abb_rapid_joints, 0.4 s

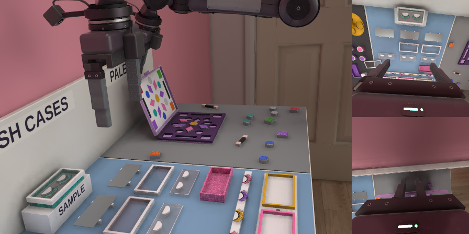R joints 21 5 -1 80 -33 -80 34, 618 -213 163, 33 0 -94, 0 -100 0, 24. L joints 93 43 -112 100 -70 -1 146, 470 202 208, 0 0 -100, 0 -100 0, 110. Torso joints 886. Base. Camera 212 715 391, 29 -89 -35, -96 -29 -7
T_ROB_R: MoveAbsJ [21.3,5.5,-1.3,80.3,-32.9,-80.2,33.5], vmax, fine, tool0;
T_ROB_R: g_MoveTo 23.9;
T_ROB_L: MoveAbsJ [93.2,42.8,-112.1,99.9,-69.9,-1.1,146.5], vmax, fine, tool0;
T_ROB_L: g_MoveTo 110.0;
Set_torso [885.8];
Set_base [0.0,0.0,0.0];

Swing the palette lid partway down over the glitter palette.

T_ROB_R: MoveAbsJ [14.2,5.6,-0.5,87.9,-33.6,-80.2,34.3], vmax, fine, tool0;
T_ROB_L: MoveAbsJ [93.2,42.8,-112.1,100.0,-69.9,-1.1,146.5], vmax, fine, tool0;
Set_base [0.0,-0.1,0.0];
